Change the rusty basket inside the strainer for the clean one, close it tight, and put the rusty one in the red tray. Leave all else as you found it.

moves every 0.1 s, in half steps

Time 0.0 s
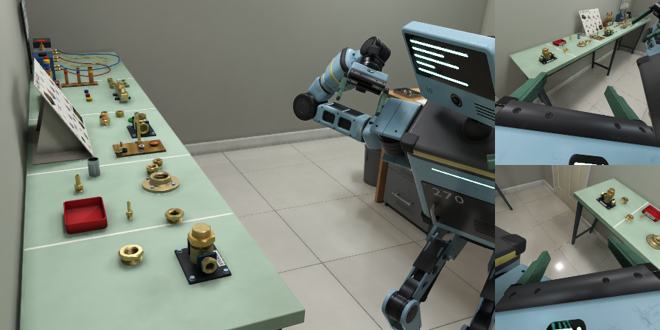C524 R586601587466558426407467517110e562624662 L637602489411529535543526586110e707653438

hold
R500494500 L500494500e509492499
R501482503e503482503 L502480501e521472498
R503466503e505468506 L503464503e527454500
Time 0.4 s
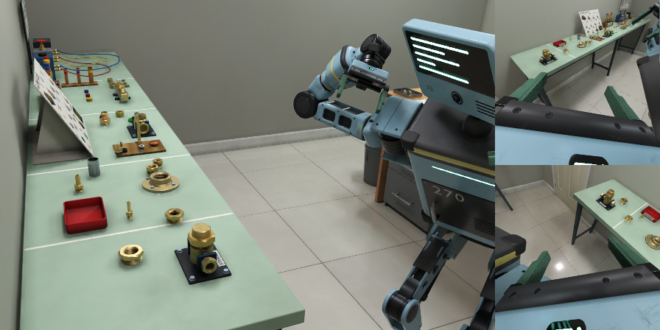C524 R586598587466558426407467517110e563623663 L637599489411529535543526586110e709650438

R502454501e508456509 L501452503e527444500
R500446500e513448512 L500446500499500502500e523438501
R500452500e510456509 L501454498e518448502
R500464500e505466506 L501464498e514460502
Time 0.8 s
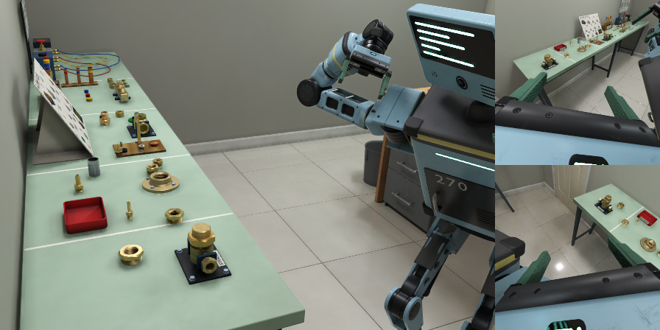C524 R586587588466558426407467517110e565612665 L637588489411529535543527586110e714638438

R499468497e503470503 L498468499e511462504
R499468497e503468503 L498470499e511464504
R498470499e501470503 L499472497501500498500e513466504
R498482499e495482496 L499484497e519476506
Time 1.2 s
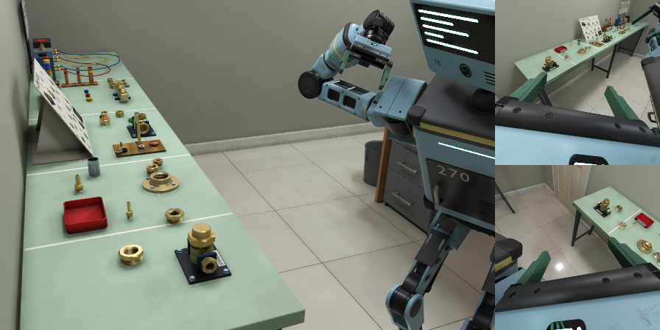C524 R586581587466558426407467517110e566605666 L637582489411529536543526586110e717630439

Le516490503
hold
L500502500
hold
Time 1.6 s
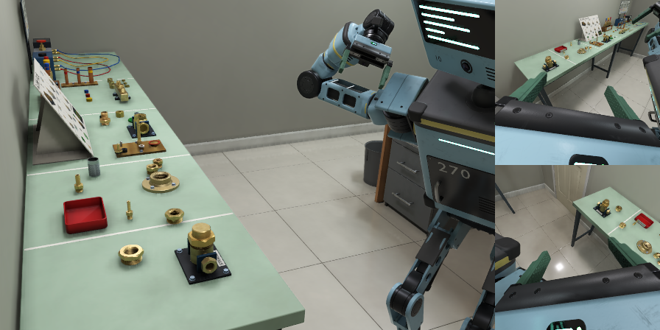C524 R586581587466558426407467517110e565605665 L637582489411529536543526586110e719629439

hold
B503499499
R500500500 B510496495
B520493489
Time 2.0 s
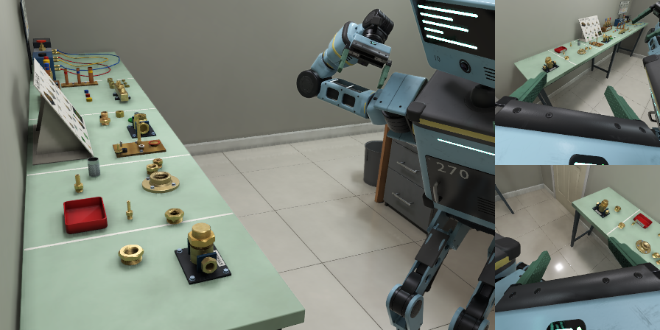C524 R584581587465558426407467518110e564605665 L634582489411529536544526586110e716629438

B530489483
R495502496 B539485479
B546482475
B553480471
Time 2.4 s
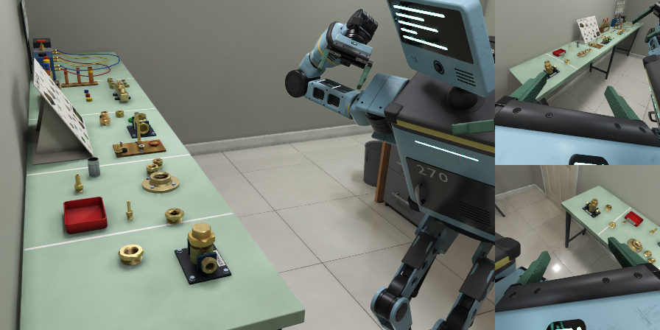C524 R567581586460558429409467524110e554605665 L611582484414529542550526583110e692629429

B558478468
B561476467
B562475466
B562475466
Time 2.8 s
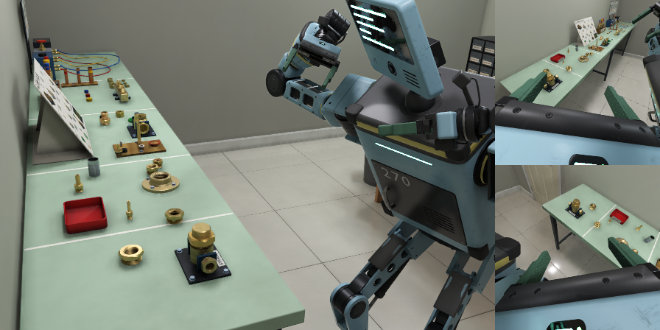C524 R542581586454558433412467533110e538605666 L575582480419529551558526577110e652629418

B561476466
B558478468
B553480471
B546482475
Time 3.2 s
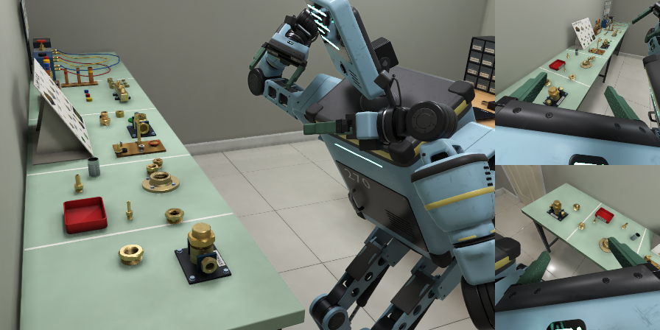C524 R519581588448558438415467541110e522605669 L542582480424529558565526571110e612629411

B539485479
B531488483
B521492488
B511496494
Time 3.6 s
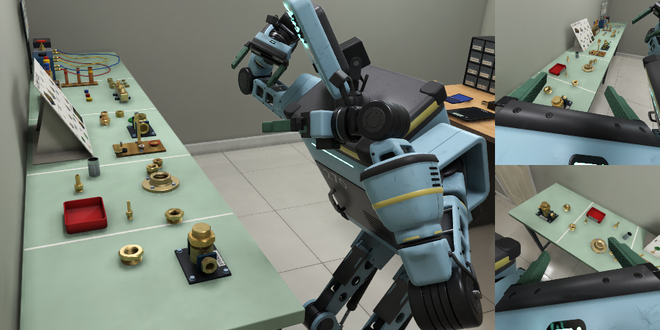C524 R508581590445558440417467545110e514605671 L525582481427529562568526568110e589629408

hold
hold
hold
hold
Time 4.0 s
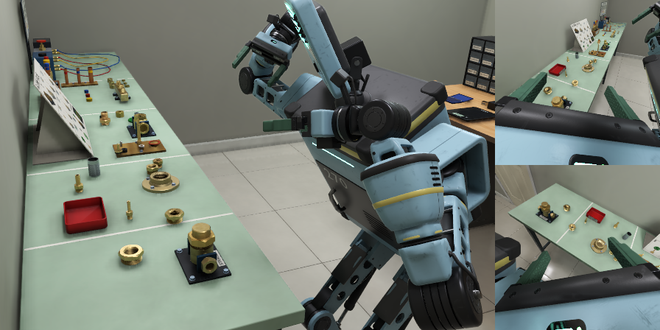C524 R509581591445558440417467545110e513605671 L526582481427529562568526568110e588629408

hold
hold
hold
hold
R498500499
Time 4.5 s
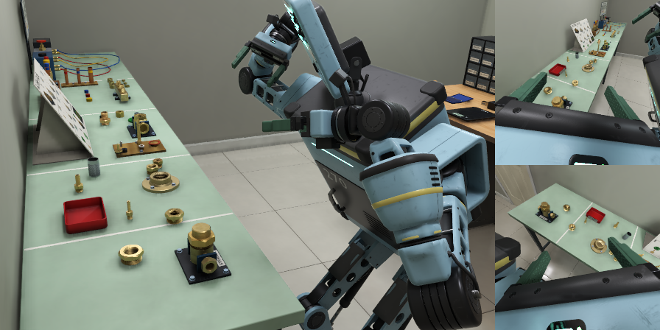C524 R508581591445558440417467545110e513605671 L526582481427529562568526568110e588629408

R496500499499500497500
R492498499497502497500
R486498498493502496500
R480498496492502493500
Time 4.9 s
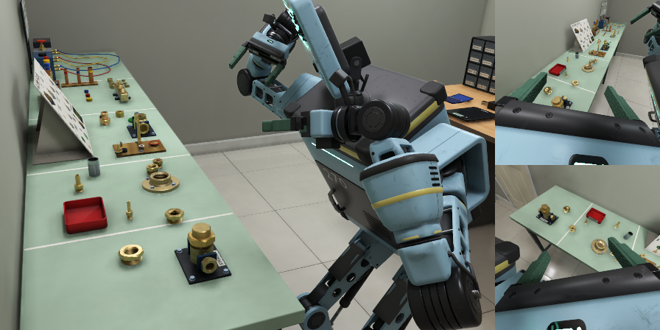C524 R506581590446557439416471547110e512606671 L526582481427529562568526568110e588629408

R475498494492504491500
R471496493490504491500
R469498490489504488500e478514489 Le500500500
R464500489489506488500e475516486
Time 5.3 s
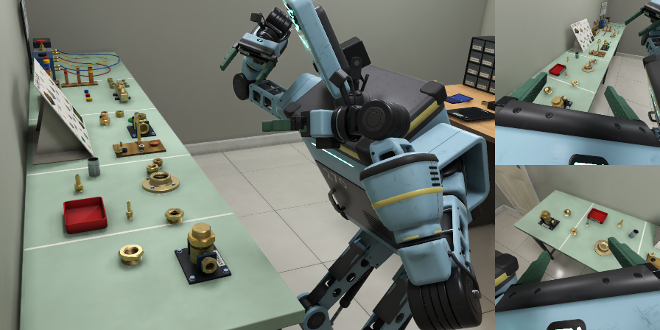C524 R499580588448557436416482552110e509608669 L526582481427529562568526568110e588629408

R459500485490506486500e474514483 Le500500500
R454504481488506484500e471516480
R450506478488508484500e467518479
R449508476488508484500e468514475
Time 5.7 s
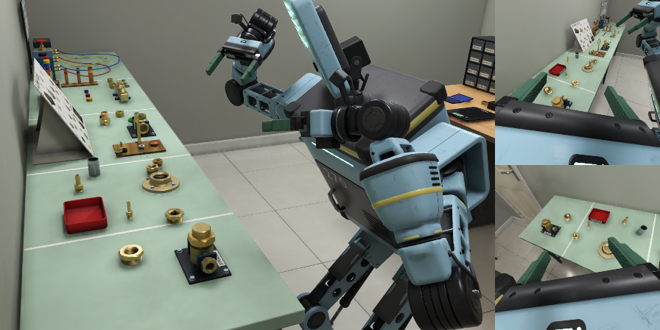C524 R489581584452558434418497557110e502612665 L526582481427529562568526568110e588629408

R448510471490508484500e466516475
R446514464491508482500e463514470
R446516460493508483500e464510468
R447520456495508484500e465508466
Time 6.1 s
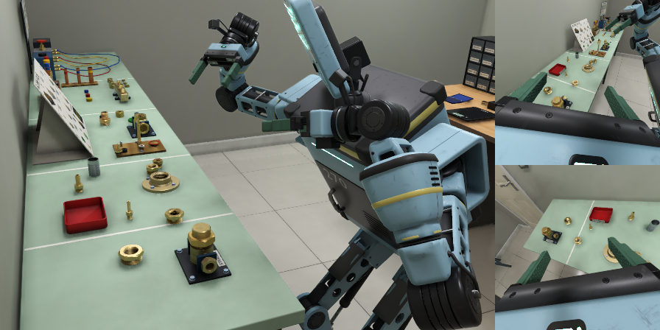C524 R477585576456560433422511561110e495614658 L526582481427529562568526568110e588629408

R449524450496510486500e465506464
R450526446498510487500e466502462
R451528443500510487500e465498458
R455532442504510489500e465498458
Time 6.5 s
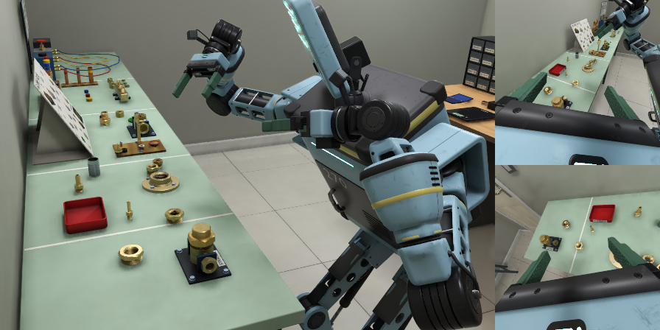C524 R466591564457564436428519567110e487615650 L526582481427529562568526568110e588629408

R460534441505508491500e468492454
R462534440506508494500e471490457
R466534441506510495500e474486456
R470534442508510496500e475486459
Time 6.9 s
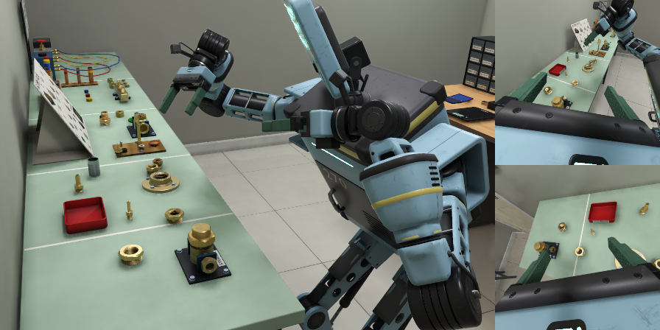C524 R458599551457570443434520573110e480613640 L526582481427529562568526568110e588629408

R473536445509510499500e477488459
R476534450510510501500e480486462
R479534454510508501500e484482465
R480532456510508503500e486482466
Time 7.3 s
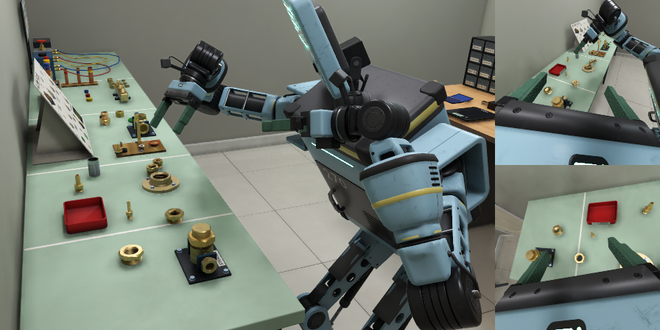C524 R452606541453574451440514579110e476610631 L526582481427529562568526568110e588629408

R480530462509508505500e487484467
R483526467509506505500e490484472
R486524472509506505500e491484474
R487518475506506506500e493486477
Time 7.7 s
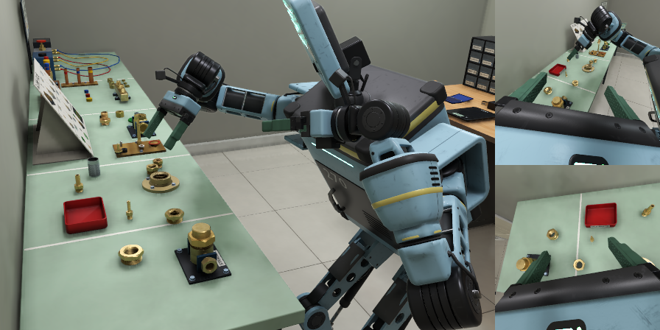C524 R448612534448575459443506582110e473606625 L526582481427529562568526568110e588629408

R490518480506506506500e494488479
R490512484505504506500e496492486
R493510489505502504500e497494491
R494510492503502503500e498496493
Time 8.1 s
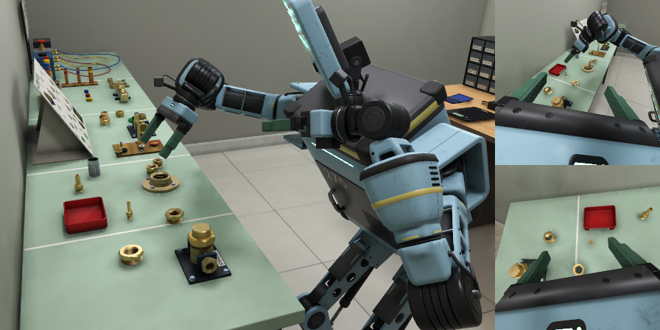C524 R446615531444574463446501584110e472604621 L526582481427529562568526568110e588629408

Re499496496
hold
R500500500
hold
hold
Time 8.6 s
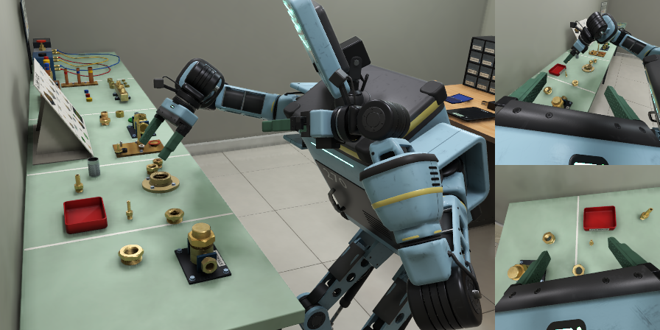C524 R446615530444574464446500584110e472604620 L526582481427529562568526568110e588629408

R500500500500500500460 L491510501495502496470
R500500500500500500460 L482522503488506492500
R500500500500500500460 L472534504481510488500
R500500500500500500472 L463544503476512484500
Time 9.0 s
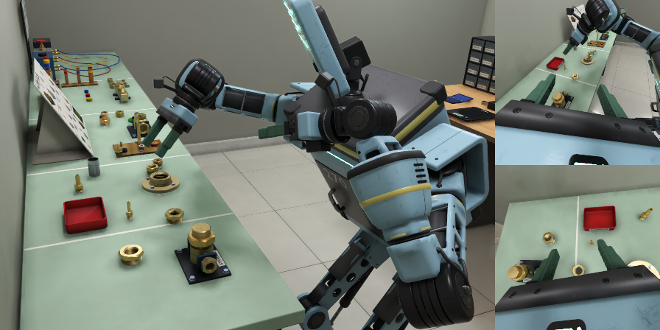C524 R446615530444574464446500584066e472604620 L522588482433541562573528562080e585627409

L459550504472512483500
L457552503468512482500
L458552501469512480500
L460550502471514480500
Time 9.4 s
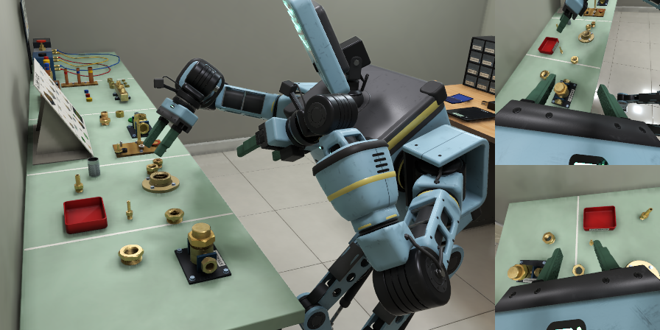C524 R446615530444574464446500584059e472604620 L512599482446563556583529548080e575623412

L460550502471514480500
L460550500470512482500
L458550499470512482500
L458550499470512482500
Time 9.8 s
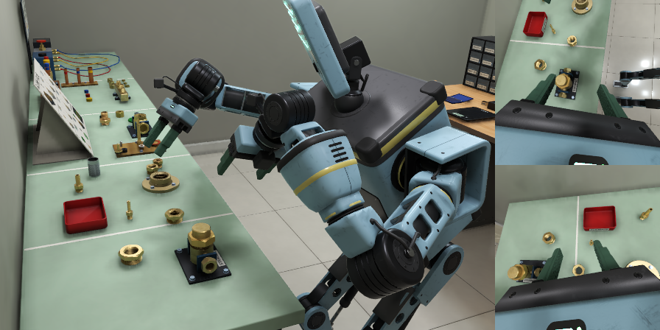C524 R446615530444574464446500584059e472604620 L503609482462581545591525533080e565619418

L460550500469514480500
L461548498469514480500e467458523
L459546497470512482500e472442523
L459546496470512482500e470452528
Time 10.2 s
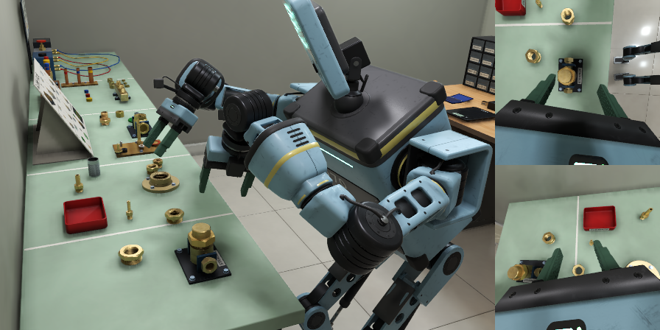C524 R446615530444574464446500584059e472604620 L494620482479593528597517518080e557610424

L459546496470514482500e465454537
L459546496470514482500e466446542
L461542496472512483500e465454545
L464538495474510483500e465462552
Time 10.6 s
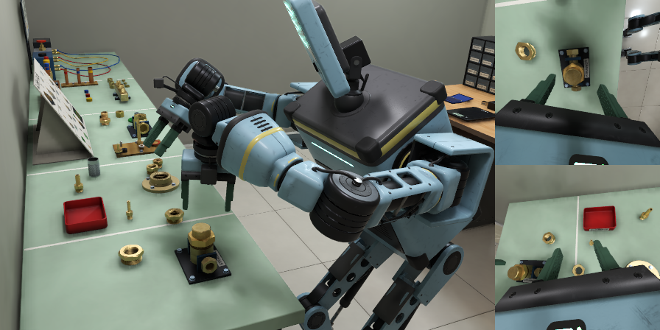C524 R446615530444574464446500584059e472604620 L486629481495599509600505506080e549600433

L471530497479508487500e471470545
L480520498485506493500e482484530
L490510497492504498500e491496514
Le496496505
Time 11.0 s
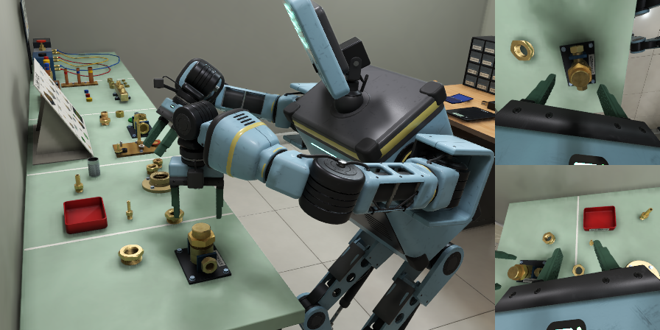C524 R446615530444574464446500584059e472604620 L482633480500600500600500501080e544596440

L500500500
hold
L500500500500506500500
L500500500500544500500
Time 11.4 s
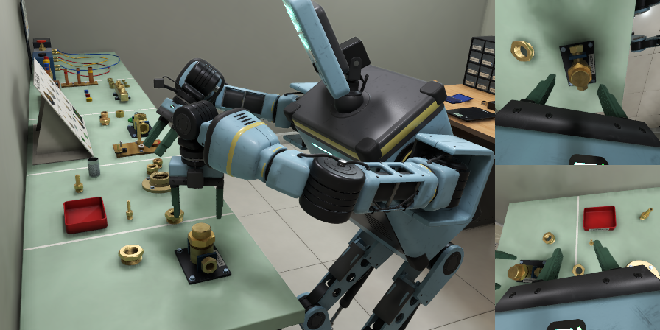C524 R446615530444574464446500584059e472604620 L482633480500600500600500495080e544595440

L500500500500586500500
L500500500501604498500e499494502
L500500500499608497500e504486501
L500500500500608500500
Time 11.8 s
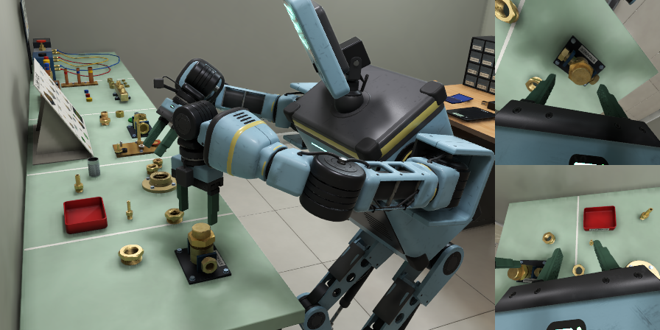C524 R446615530444574464446500584059e472604620 L482633480500600500569500427080e545595440

L502500501500608500500
L500498500500606500500
L500504500499602497500
L503516499499570497500
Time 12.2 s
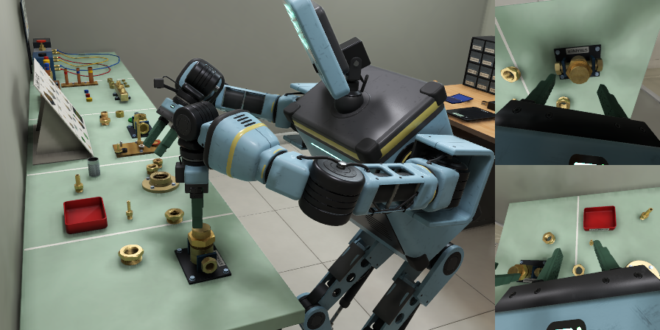C524 R446615530444574464446500584059e472604620 L482634480500600500500500400080e544596440

L506532500500534500489
L507550498500518500500
L507562498500512500500
L504556499500506500500
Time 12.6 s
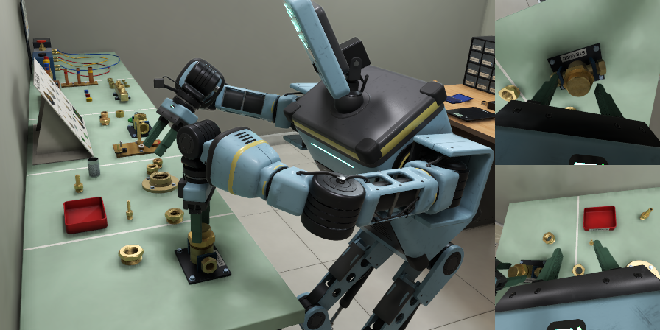C524 R446615530444574464446500584059e472604620 L483645480500600500487500401069e545602437

L502542501
R500500500 L500522500
hold
hold
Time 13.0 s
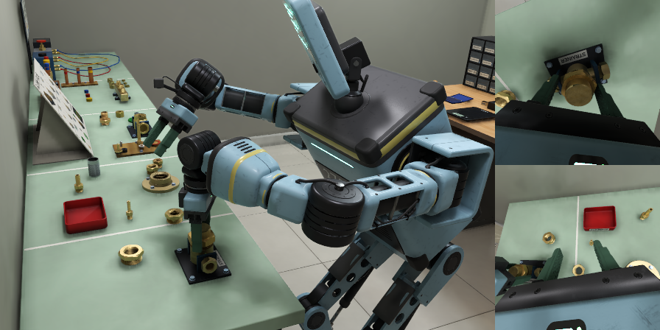C524 R446615530444574464446500584059e472604620 L483649480500600500487500401069e545605437

L500500500500500500471
hold
hold
hold
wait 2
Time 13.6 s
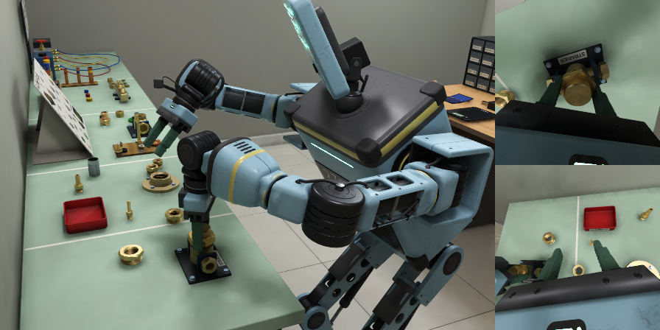C524 R446615530444574464446500584059e472604620 L483649480500600500487500401054e545605437

L501500503500488500500
L501500503502472501500
L501500503502450501500e500494500
L501500503502432501500
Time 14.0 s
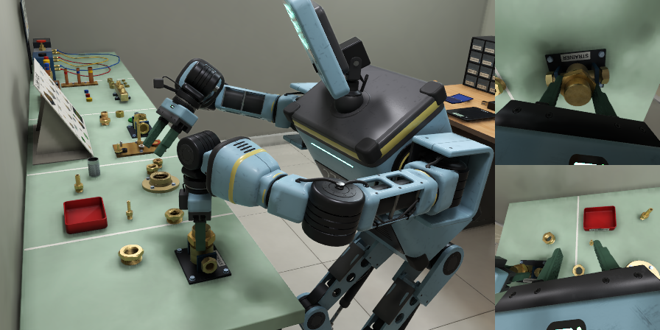C524 R446615530444574464446500584059e472604620 L483649480500600500513500401054e545605437

L501500503501414503500
L501500503501398503500
L501500503501392503500
L501500504501392503500e503490499
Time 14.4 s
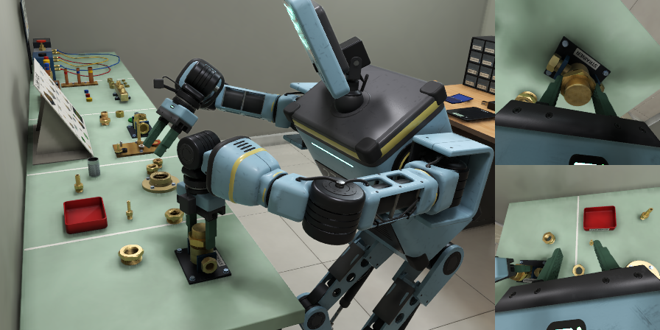C524 R446615530444574464446500584059e472604620 L483649479500600499576499435054e545604437

L501500504501392503500
L499500504501390503500
L499500504501392503500
L499500504501392504500
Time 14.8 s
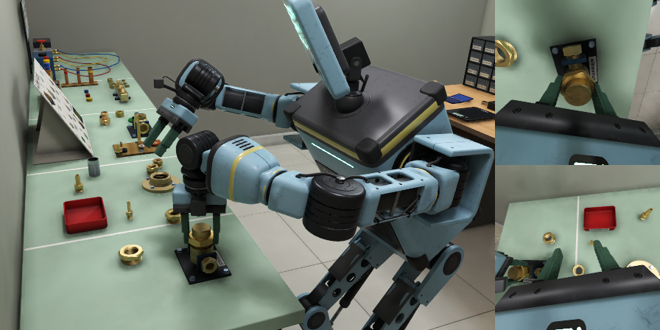C524 R446615530444574464446500584059e472604620 L484649479501600500600499510054e545602437

L499500504501392504500
L499500504501392504500
L499500504501392504500e506488495
L497500503499392504500
